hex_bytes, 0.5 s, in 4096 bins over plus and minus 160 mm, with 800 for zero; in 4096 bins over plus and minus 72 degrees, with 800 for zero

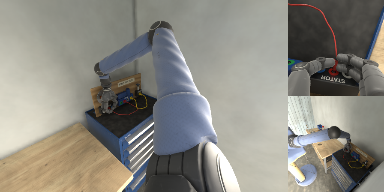R -266 552 808, 2 100 -1, -53 0 -85, 3, tips 0 -14 159, 15 11 161, -15 11 161. Base. Head -64 27. Camera 604, 0 46 89, 100 0 0

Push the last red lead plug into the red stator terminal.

74E7ED7DD800800800FFF8007FF7FF800800800800800800800800800800800
